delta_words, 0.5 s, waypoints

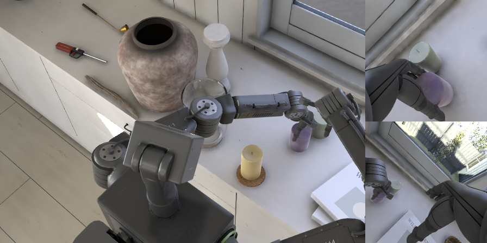R 336 1028 723, 0 100 0, 65 0 76, 81, tips 13 -10 103, 18 89 104, 3 90 105, -11 90 102, -24 88 86. L 307 1315 890, -10 98 -19, -64 -21 -74, 80, tips 13 8 104, 17 -83 106, 4 -87 105, -10 -87 102, -23 -86 87. Camera 2200, -6 81 59, 100 8 0

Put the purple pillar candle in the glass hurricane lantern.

R right 0 tipaway 0 L down 5 tipaway 0 close 3t500496500i500499499m500503500r499503500l500502501
